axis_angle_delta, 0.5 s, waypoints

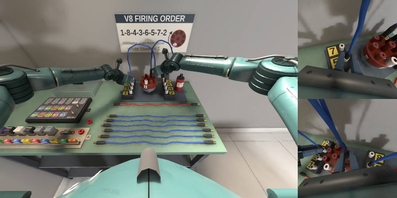R 690 -42 143, 67 38 -64, 50 -87 0, 14. L 696 121 90, 67 -39 -63, -51 -86 0, 19. Base. Head 0 43. Camera 112 0 459, 73 0 -68, 0 -100 0

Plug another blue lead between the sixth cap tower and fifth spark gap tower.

right position: -0.3 -0.2 0.3; rotation: 0.51 -0.79 0.34 0.1; gripper: 2.9
left position: -0.4 0.2 0.2; rotation: 0.19 -0.94 -0.27 0.1
base: 0.0 0.0 0.0
